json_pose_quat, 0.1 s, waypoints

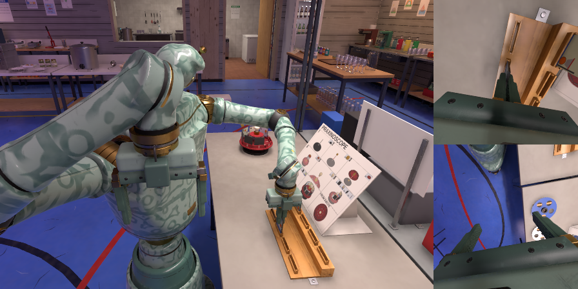R 323 -374 420, 2 0 -100, 85 53 1, 110. L 451 106 61, 0 -1 -100, 87 49 -1, 3. Base. Camera 545 -661 715, -37 82 -44, 91 41 0
{"right": {"position": [0.323, -0.374, 0.420], "rotation": [0.006, 0.484, 0.875, 0.005], "gripper": 0.110}, "left": {"position": [0.451, 0.106, 0.061], "rotation": [0.001, 0.507, 0.862, -0.005], "gripper": 0.003}, "base": [0.000, 0.000, 0.000]}

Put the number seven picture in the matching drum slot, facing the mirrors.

{"right": {"rotation": [0.007, 0.482, 0.876, 0.004]}, "left": {"position": [0.448, 0.114, 0.114], "rotation": [0.001, 0.510, 0.860, -0.006], "gripper": 0.000}, "base": [0.000, -0.001, 0.000]}
